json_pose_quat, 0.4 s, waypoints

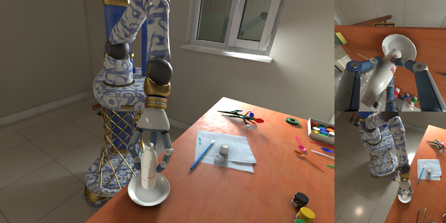R 642 92 837, 50 -14 -86, -17 95 -25, 38, tips 0 -29 146, 18 10 146, -27 16 146. Camera 1014 41 1193, -86 21 -46, 20 98 7
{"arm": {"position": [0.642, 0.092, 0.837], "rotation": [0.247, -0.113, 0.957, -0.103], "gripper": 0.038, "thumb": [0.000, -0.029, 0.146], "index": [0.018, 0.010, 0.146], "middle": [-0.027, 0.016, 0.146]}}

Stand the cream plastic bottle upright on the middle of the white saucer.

{"arm": {"position": [0.642, 0.092, 0.833], "rotation": [0.248, -0.112, 0.957, -0.103], "gripper": 0.023, "thumb": [0.000, -0.026, 0.145], "index": [0.016, 0.008, 0.145], "middle": [-0.022, 0.012, 0.144]}}
